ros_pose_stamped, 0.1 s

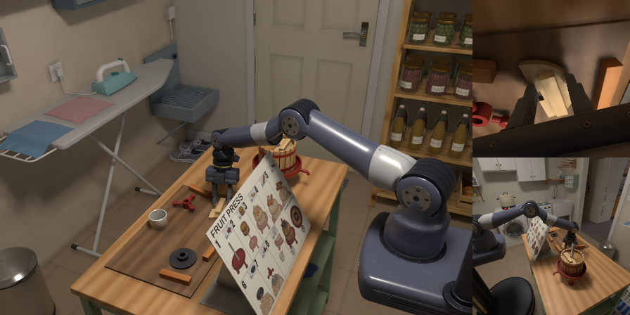R 678 -130 33, -4 26 -97, -98 -18 0, 40. Base. Camera 127 928 942, 36 -77 -52, -91 -40 -3
pose: {position: {x: 0.6781, y: -0.1295, z: 0.0332}, orientation: {x: -0.762, y: 0.635, z: 0.100, w: 0.085}}
gripper: {position: 0.0398}
base: {forward: 0.0000, left: 0.0000, turn_left: 0.000}

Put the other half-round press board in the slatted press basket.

pose: {position: {x: 0.6783, y: -0.1287, z: 0.0334}, orientation: {x: -0.765, y: 0.632, z: 0.096, w: 0.084}}
gripper: {position: 0.0000}
base: {forward: 0.0000, left: 0.0001, turn_left: 0.000}
